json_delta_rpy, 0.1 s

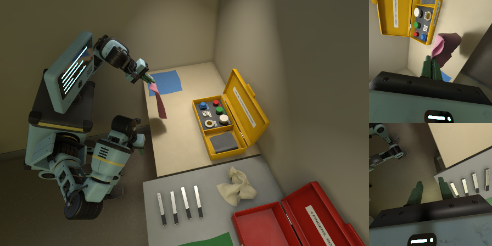R 419 -320 1003, -1 1 -100, 96 -27 -1, 40. L 555 -16 1142, 61 0 -79, -79 -2 -61, 2. Base. Camera 557 -800 1793, 12 59 -80, 97 -23 -3

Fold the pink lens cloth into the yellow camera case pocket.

{"left": {"position": {"x": 0.3, "y": 0.1, "z": -0.2}, "rotation": {"roll": 0.1, "pitch": 0.1, "yaw": 0.0}, "grip": 0.00}, "base": {"forward": 4.3, "left": -6.7, "turn_left": 0.0}}
